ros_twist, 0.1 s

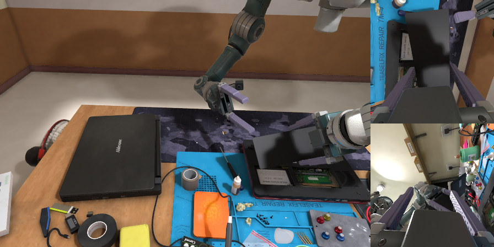R 263 -52 197, 31 94 15, -24 23 -94, 80. L 196 67 145, -32 -56 -76, -31 -70 65, 75. Camera 702 230 524, -53 -62 -58, -77 64 2

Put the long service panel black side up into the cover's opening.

right_twist: {linear: {x: 0.000, y: 0.000, z: 0.000}, angular: {x: 0.00, y: 0.00, z: 0.00}}
right_gripper: {position: 0.080}
left_twist: {linear: {x: -0.030, y: 0.022, z: -0.075}, angular: {x: 0.53, y: -0.42, z: -0.28}}
left_gripper: {position: 0.065}
